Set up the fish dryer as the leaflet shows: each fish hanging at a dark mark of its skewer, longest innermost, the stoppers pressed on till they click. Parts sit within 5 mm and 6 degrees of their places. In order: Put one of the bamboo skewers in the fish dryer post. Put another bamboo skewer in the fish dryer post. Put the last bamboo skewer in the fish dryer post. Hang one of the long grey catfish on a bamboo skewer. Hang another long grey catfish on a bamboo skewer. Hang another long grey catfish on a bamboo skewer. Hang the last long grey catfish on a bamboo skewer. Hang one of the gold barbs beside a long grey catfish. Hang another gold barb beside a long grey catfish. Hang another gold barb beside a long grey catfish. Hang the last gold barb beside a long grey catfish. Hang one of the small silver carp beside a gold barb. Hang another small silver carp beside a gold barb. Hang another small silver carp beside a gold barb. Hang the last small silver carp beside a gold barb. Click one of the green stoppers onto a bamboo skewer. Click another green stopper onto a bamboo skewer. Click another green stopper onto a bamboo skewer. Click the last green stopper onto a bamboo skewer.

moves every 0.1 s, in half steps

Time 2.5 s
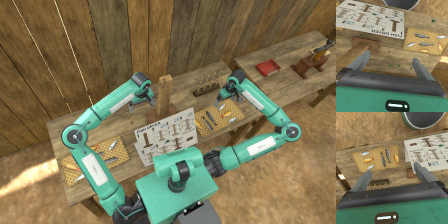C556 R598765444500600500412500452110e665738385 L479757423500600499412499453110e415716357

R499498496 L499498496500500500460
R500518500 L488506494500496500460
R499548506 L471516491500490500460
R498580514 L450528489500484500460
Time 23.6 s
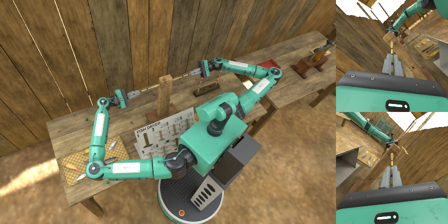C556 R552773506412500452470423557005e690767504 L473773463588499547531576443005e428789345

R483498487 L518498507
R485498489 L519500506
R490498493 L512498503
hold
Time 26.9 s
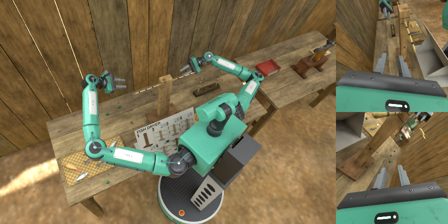C556 R540792524417532454451420534030e672791518 L451767472578548540529529409030e429761361

R432532502515498487500e421538538 L487476549466484515500
R437530502515498487500 L487476547468484514500
R454522499511498492500 L489482533477488509500
R475514496506500495500 L493492518488492507500
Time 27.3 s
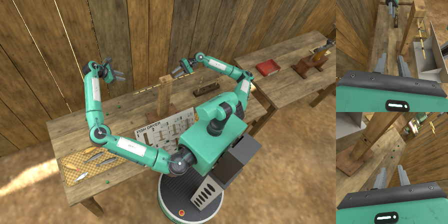C556 R527798524421543456444421525030e658797524 L448763482569563535536511408030e433749374

hold
hold
hold
L500498497
hold
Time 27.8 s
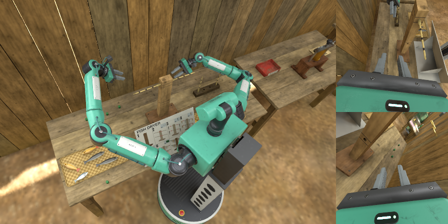C556 R526799524421544457443421525030e657798525 L447762483568565535538510408030e434748376

hold
B499498500
B497493500
B493484500
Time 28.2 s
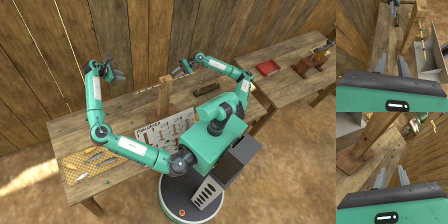C556 R527799524421544457443422525030e658798525 L448763483568565535538510408030e435748376

B489475500
B485467500
B481459500
B478453500
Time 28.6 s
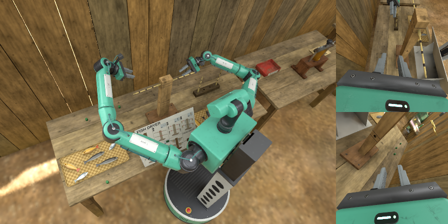C556 R543799530421544457443422525030e672797530 L464762488568565535538510408030e448748381

B476447500
B474443499
B472438499
B471435500
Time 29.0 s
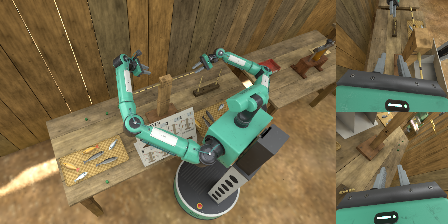C556 R569799539421544457443422525030e696798538 L489763498568565535538510408030e473748390

B470434500
B470434500
B470435499
R498498497 B471436500
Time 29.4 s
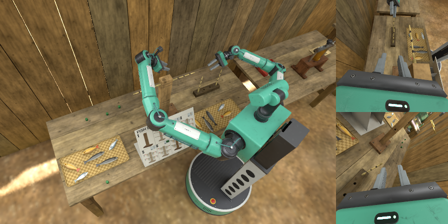C556 R597799549421544457443421525030e725798549 L518762508568565535538510408030e501748400

B473440500
B475444500
B477449499
B479455499
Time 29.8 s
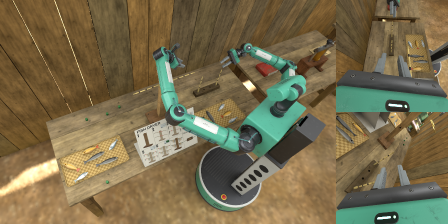C556 R621799558421544458443421525030e749798557 L542762517568565535538510408030e526748409

B483463500
B487471500
B490478500
B494487500
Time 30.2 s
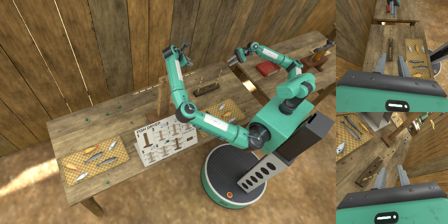C556 R632799562421544458443421525030e763798562 L553762521568565535538510408030e539749413

hold
hold
hold
hold
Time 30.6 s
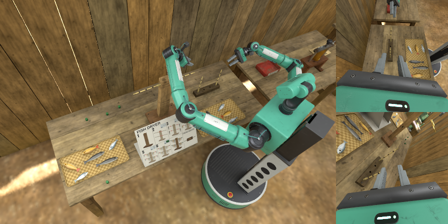C556 R633799562421544458443422525030e764798563 L553763521568565535538510408030e540749414

hold
hold
L500498497
hold
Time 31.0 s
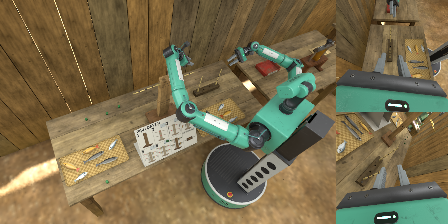C556 R633799562421544458443421525030e764798562 L554762521568565535538510408030e540748414

hold
hold
R494504495507500490500 L514514505489492505500
R485510493515498479500 L525532511478486511500
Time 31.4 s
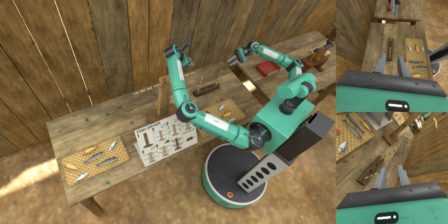C556 R633799562422546458441422524030e763797563 L555763522566567534539508408030e541748414

R481514491517498473500 L535542517471482514500
R482516493518498470500 L536544518471478514500
R484514495520498470500 L536546518472476516500
R486512495520498470500 L535546517473476517500
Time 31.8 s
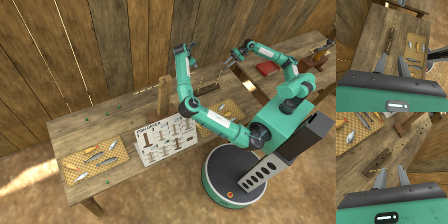C556 R628803561436569466425435511030e753795568 L563774526552581527554493416030e543743418

R488512494519498469500 L536548516471476518500
R488512494519496469500 L536548518473474517500e529470540
R489510495520496470500 L536550518476474518500
R490510497520498470500 L535550517477474519500
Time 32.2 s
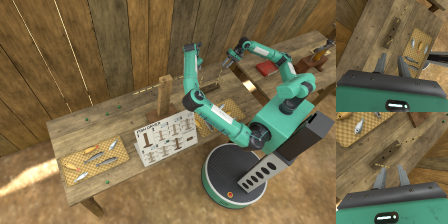C556 R626806560453585475412452501030e740792571 L570785531537591519570486430030e549737426

R492508496519498469500 L535550514477472519500
R494508495518496470500 L535550517478472521500
R495508496518496470500 L535554517481472521500
R496508498518496470500 L535554517481472521500
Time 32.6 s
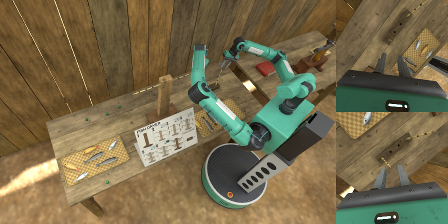C556 R625808560474595486404473494030e728787573 L577796535520597510584488448030e556733435

R498504497519496469500 L533554515484470522500
R499504498518496470500e440466502 L533554515485470523500
R499502498516498471500e448462501 L532552514487474522500
R502500499514498475500e457458499 L528544512489478518500
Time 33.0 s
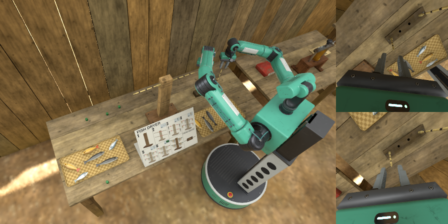C556 R624809561493600496401492490030e717781574 L583806538505600502594496465030e566730447

R500498497508498484500 L516528505494486512500
hold
R499500496
hold
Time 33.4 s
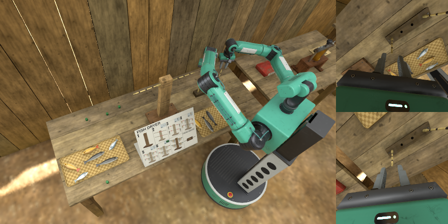C556 R624810560500600500401500489030e714777574 L585810539500600499596500471030e569729451

hold
hold
R500536497e506496501 L502536499
R499576498e513510501 L502574499
R500596500e512530499 L502598499
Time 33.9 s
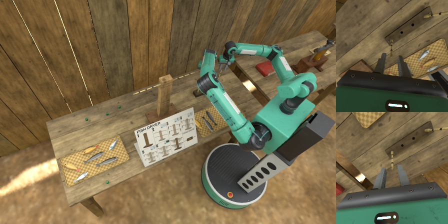C556 R624817560500600500401500489030e715778574 L585818539500600499596500471030e569733452

R500590500 L500588500502498499500
R502568496 L500568497
R501538494501500502500 L499538496
R501514494 L499514496
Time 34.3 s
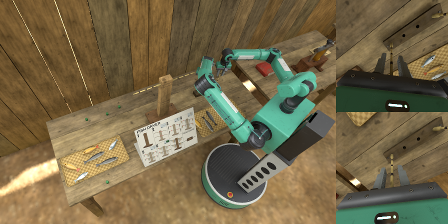C556 R624832561499600500401499489030e717784573 L585832539500600499596499472030e568740455

hold
L500498497
R499498498500500500470 L500498497500500500470
hold
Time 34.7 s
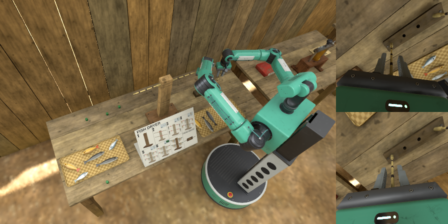C556 R624833561499600500401499489018e717784573 L585833539500600499596500472026e568740455

L500498497
hold
hold
hold
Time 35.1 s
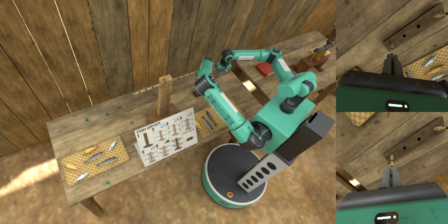C556 R624833561499600500401499489005e717784573 L585833539500600499596500472005e568740456

R500476497 L500476497
R500454497 L500454497
R500442497 L500442497
R499446496500500503500 L503446490502500499500
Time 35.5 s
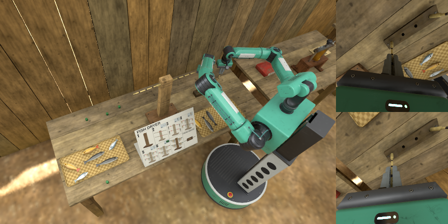C556 R624824561499600500401499489005e717781574 L585825539500600499596500472005e568737454

R496464495491500509500 L509458461512500489500
R494484492483500517500 L516468427521500477500e436474408
R491494487478500524500 L515474402526500471500
R488496484476500525500 L513472396528500470500
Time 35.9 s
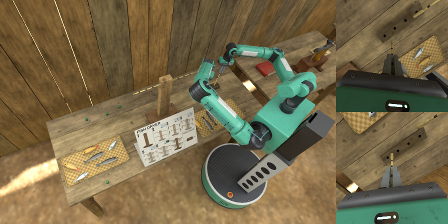C556 R623821559486598487402485490005e721782574 L588818525515598514595490471005e557731437

R488498484476500525500 L507472394529500469500
R487500482476500525500 L499472390526500468500
R485498479476500525500 L490468388526500468500
R482498479476502525500 L486466389526500468500e449554332
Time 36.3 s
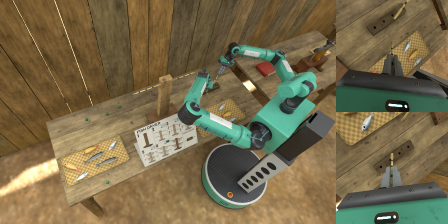C556 R620821556469591471406467495005e728788573 L588812503535588533592476468005e542735404

R482498479476502525500 L481464393528500470500
R483498477476500525500 L477460393526500471500
R483498477478500524500 L471458395526500471500
R482498476478500524500 L467456400526502471500
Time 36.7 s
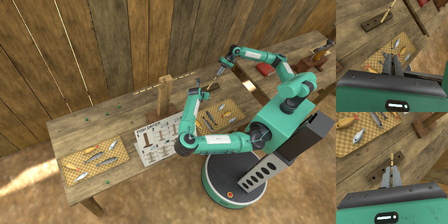C556 R617820552456580458412452501005e732794571 L584805484549573547586466463005e538750368

R483498477479500523500e514526492 L464454410524502472500
R486498481483500520500 L466456423520500476500
R492498489489500513500 L480472453514500485500
hold
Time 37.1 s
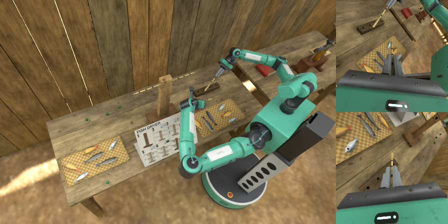C556 R613820548446567449419442508005e735799570 L577796469560557557580458457005e543762345

hold
hold
hold
R503496498
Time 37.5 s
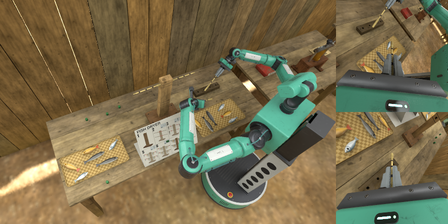C556 R613820548446567449419442508005e735799570 L577797469560556557580458457005e544762344

hold
R504496499 L502498499
hold
hold
hold
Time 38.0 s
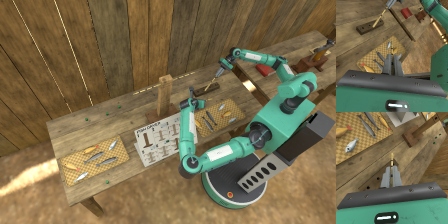C556 R614820548446567449419442508005e735798570 L577797469560556557580458457005e544762344

B500503499
B501511494
B503522488
B505534482
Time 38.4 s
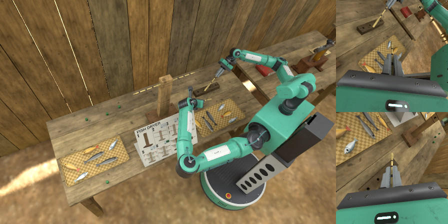C556 R613820547445567450420441509005e734798567 L576796469561556556579458456005e539762344

B507545477
B509554473
B510560469
B510565466
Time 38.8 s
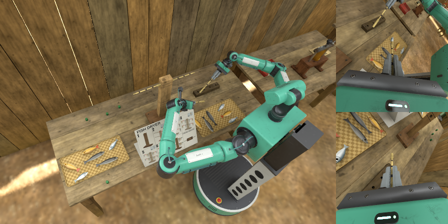C556 R604820540442567454420442515005e727798551 L561797465565556551576458450005e516762344

B511568464
B511568465
B511565466
B510560469
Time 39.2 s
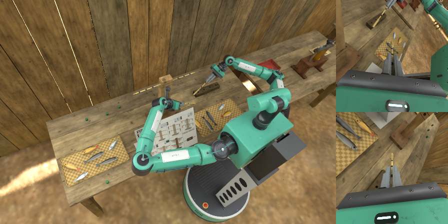C556 R592820532437567461422442524005e717798531 L540797462571556544569458441005e486762346

B509554472
B507546476
B505536481
B503524488
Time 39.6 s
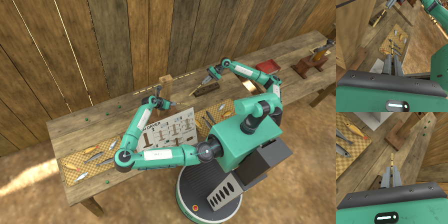C556 R585820528435567465424442529005e709798517 L528797461573556539565458437005e465762350

B501512494
hold
hold
hold
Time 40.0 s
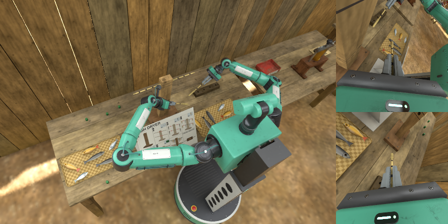C556 R585820527434567465425441530005e708798515 L528796461573556538565458437005e462762351

hold
R487498489496500508500 L472500476502498493500
R478498484492500516500 L447502455504498485500
R470500475487500522500 L422506443506496478500
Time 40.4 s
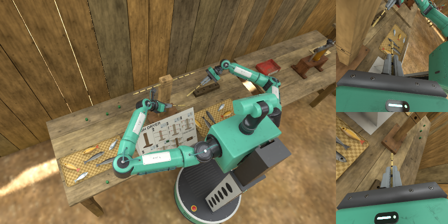C556 R582820525430561463429438532005e707801515 L521797455576550540563455437005e463766343

R464498472484502526500 L408508446507496475500
R459500471484502529500 L398514458506496474500
R459500471484500532500 L396520472504498472500
R460500472484500532500 L396528489506498471500
